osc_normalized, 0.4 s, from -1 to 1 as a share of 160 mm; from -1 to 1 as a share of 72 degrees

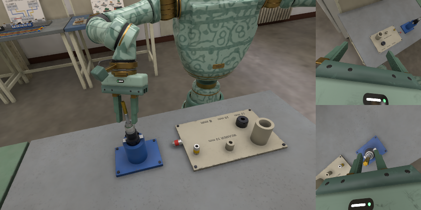R 574 -421 1036, 35 -12 -93, -33 -94 -1, 33. L 437 225 1224, 56 -38 -73, -55 -84 2, 110. Base. Camera 943 -342 1363, -78 2 -62, 9 99 -9

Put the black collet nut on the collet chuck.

[-0.114, 0.061, 0.288, 0.001, 0.008, 0.040, 0.39, 0.000, 0.000, 0.000, 0.000, 0.000, 0.000, -1.00, 0.000, 0.000, 0.000]
